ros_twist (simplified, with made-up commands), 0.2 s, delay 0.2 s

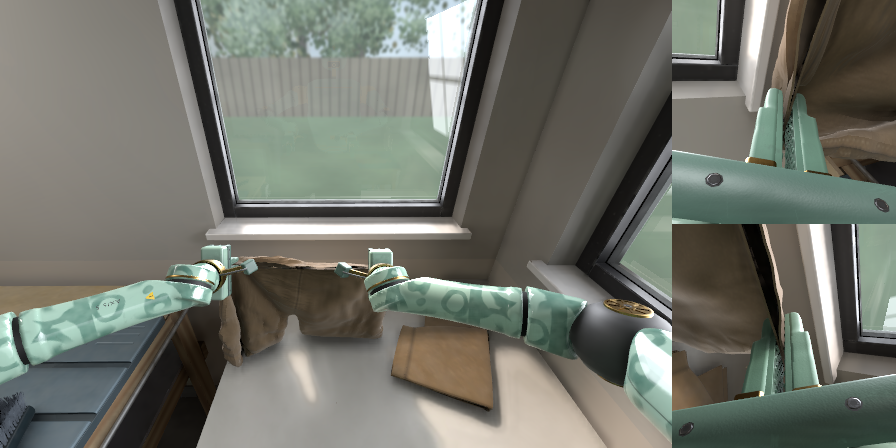R 647 -97 353, 88 -1 -47, 47 0 88, 4. L 647 258 365, 89 1 -45, -45 1 -89, 4. Base. Head 0 30. Camera 103 0 793, 87 0 -50, 0 -100 0

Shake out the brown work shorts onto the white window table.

right_twist: {linear: {x: -0.166, y: 0.002, z: -0.140}, angular: {x: -0.04, y: 0.25, z: 0.00}}
right_gripper: {position: 0.006}
left_twist: {linear: {x: -0.162, y: 0.001, z: -0.141}, angular: {x: 0.00, y: 0.19, z: 0.00}}
left_gripper: {position: 0.000}
cmd_vel: {linear: {x: 0.000, y: 0.000}, angular: {z: 0.00}}
head: {pan: 0.00, tilt: 0.00}
